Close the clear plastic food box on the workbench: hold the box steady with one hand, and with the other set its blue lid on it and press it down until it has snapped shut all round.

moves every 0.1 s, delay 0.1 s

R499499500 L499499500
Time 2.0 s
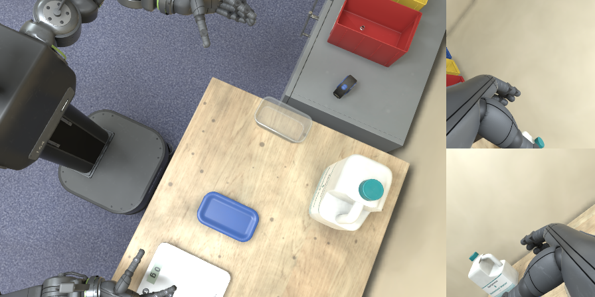C579 R469697221574508567568499426081t513490603i518589604m503590605r489590602l476588586e353725198 L506649333555504416417497445080t513510603i518411604m503411605r489410602l476412586e457687420

Rt500499500i500502500
Rt500493497i500508496m500505498r500502499
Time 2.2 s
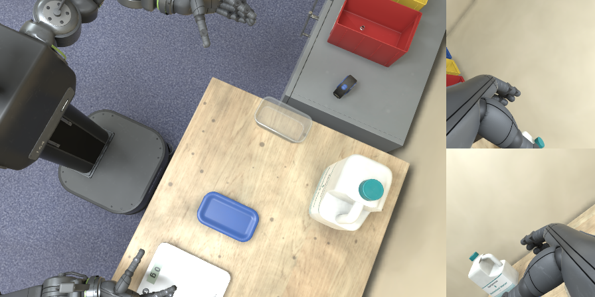C579 R469696221574508567568499426081t513490603i518589604m503590605r489590602l476588586e353725198 L506649333555504416417497445080t513510603i518411604m503411605r489410602l476412586e457687420

Rt499487493i500511494m500512494r500508496l500504497
Rt500484489i500517489m500516490r500512493l499509493 L498500501
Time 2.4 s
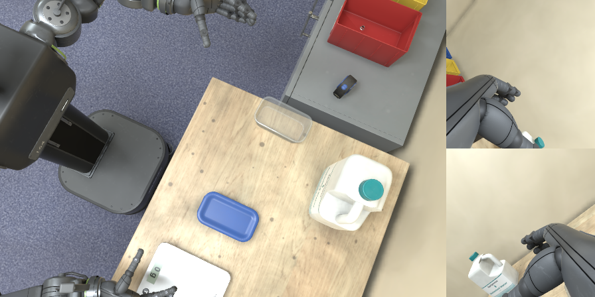C579 R469696221574508567568499426081t512485602i518592603m503593604r489591602l476588586e353725198 L506649333555504416417497445080t513510603i518411604m503411605r489410602l476412586e457687419

Rt499486489i500516487m500515488r500517488l498515486
Ri500512490m500509492l498513488
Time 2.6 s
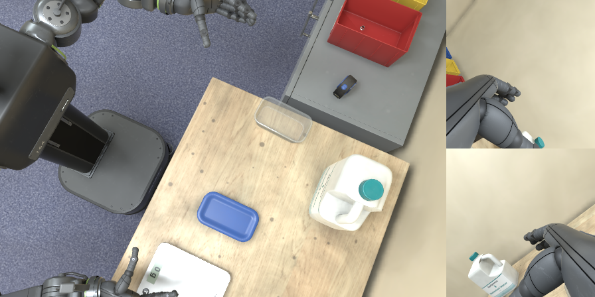C579 R469696221574508567568499426081t512475595i518602598m503603597r489600597l476592583e353725198 L506649333555504416417497445080t513510603i518411604m503411605r489410602l476412586e457687420

R499500501m500505495r500508493
Rt501499498
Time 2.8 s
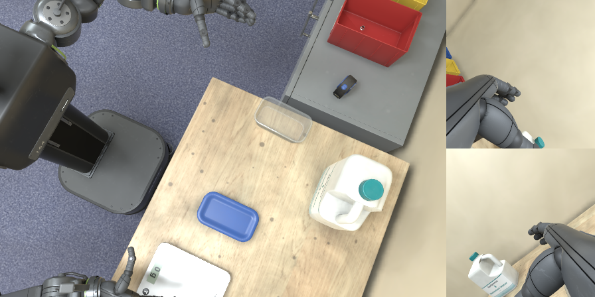C579 R469696221574508567568499426081t511470590i518609591m503609592r489609590l475601575e353725198 L506649333555504416416497445080t513510603i518411604m503411605r489410602l476412586e457687420

Ri500501499l499503496
Rl499503496 Lt500501500i500498500
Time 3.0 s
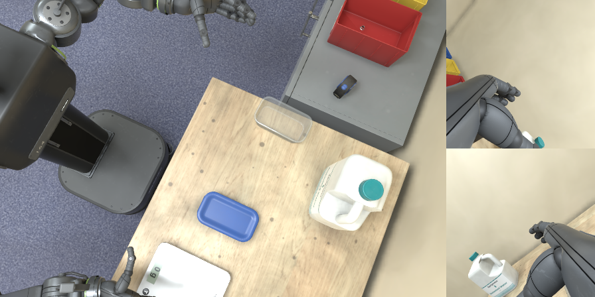C579 R469697221574508567567499426081t512469589i518610590m503611591r489611588l475602573e353725198 L506649333555504416416497445080t513510603i518411604m503411605r489410602l476412586e457687420

Lt500507497i500492496m500495498r500498499
Lt500514493i500488493m500490494r500492496l500496497
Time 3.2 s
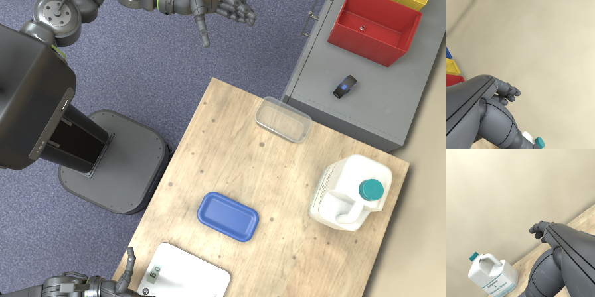C579 R469697221574508567567499426081t513469589i518610590m503611590r489611588l475603572e353725198 L506649333555504416416497445080t513511603i518410604m503410605r489410602l476412586e457687420

Lt499517489i500483489m500483488r500486492l499491493
Lt500514489i500485489m500487491r500486490l498485486
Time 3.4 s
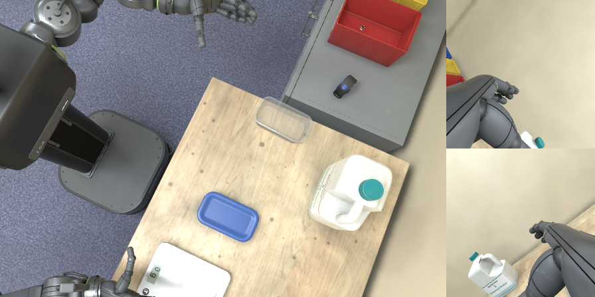C579 R469697221574508567567499426081t513469589i518610590m503611590r489611588l474604572e353725198 L506649333555504416416497445080t513520599i518404601m503403601r489405600l477411585e457687420

Lt500507493i500489491m500491493l498487488
Lt500503496i500493493m500495496r500494494
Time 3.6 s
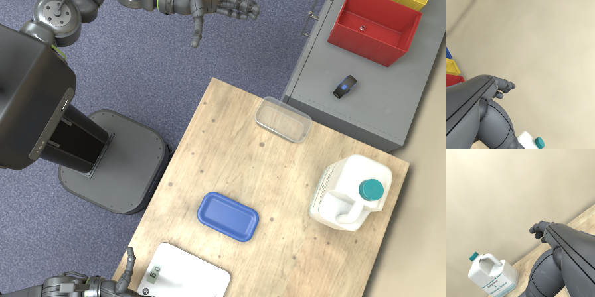C579 R469697221574508567567499426081t512469589i518610590m503611590r489611588l474604572e353725198 L506649333555504416416497445080t512529592i517395596m503394594r489395593l476402578e457687420

Lt500501498i500499497r500495496
Li500497495r500496497l499497496
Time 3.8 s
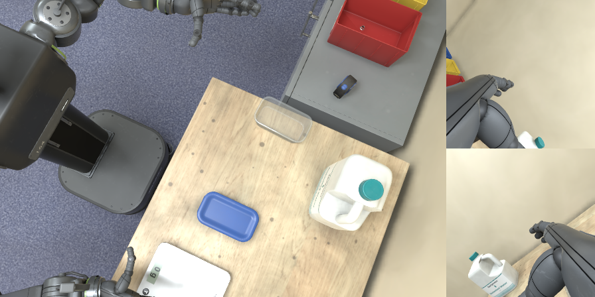C579 R469697221574508567567499426081t512469589i518610590m503611590r489611588l474604572e353725198 L506649333555504416416497445080t512531590i517392594m503391592r489392590l475398574e457687420

Lm500499499l499497496
R503501502500501501500t500502503i500498501r500497503l501499501 L505502499t500496504i500508505m500505504r500505504l502505505
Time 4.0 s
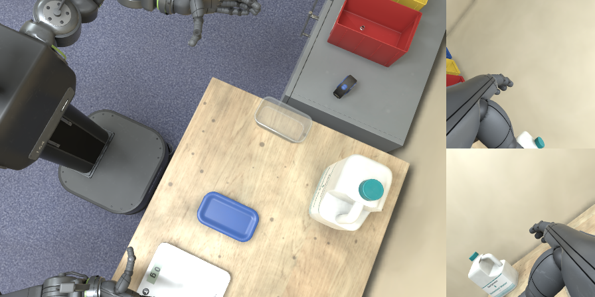C579 R469697221574508567567499426081t512469589i518610590m503611590r489611588l474604571e353725198 L506649333555504416416497445080t513531589i517392592m503390591r489389588l475397573e457687420

R514505505499504504500t500503503i500497502m500499501 L518509498501502500500t500490508i500505504m500508507r500509507
R527510510498508509500t500501502m500498502r500499501 L534520496503503501500t500493506i500505504m500505504r500505504l501504504
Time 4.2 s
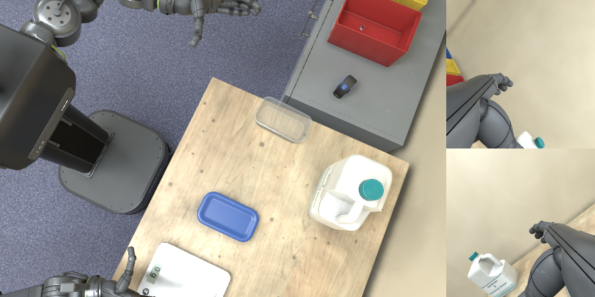C579 R469697222574508567567500426081t512470590i518609590m503611590r489609589l475603573e354725198 L507650333555503416416497445080t513529591i517395594m503392593r489392590l476400576e457687420

R539516515496513514500i500499500m500499500r500499501 L549534495504504502500t500498502i500504503m500505504r500505504
R544519521495516518500t500503502i500498501m500499501 L556546496505504502500m500504503
